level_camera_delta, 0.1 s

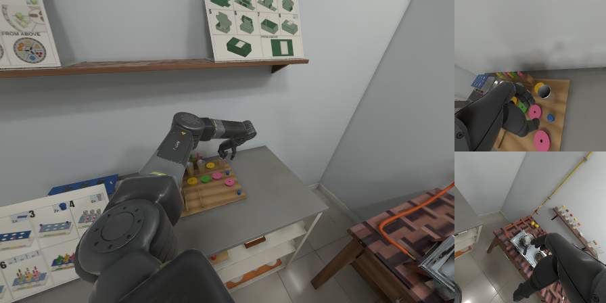R 427 74 -39, -1 100 0, 77 0 64, 96, tips 15 -12 123, 21 106 124, 4 106 125, -13 107 122, -28 104 102. L 3 518 671, 1 100 0, 90 -1 -43, 30, tips 15 -25 124, 24 -69 125, 6 -69 126, -10 -40 66, -21 -39 60. Base. Head 50 35. Camera 661, 0 58 81, 100 0 0

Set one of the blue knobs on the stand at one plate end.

R500500500 L499510498500483501499t500500500i500500500m499500500r499500500l501500500 B500500500
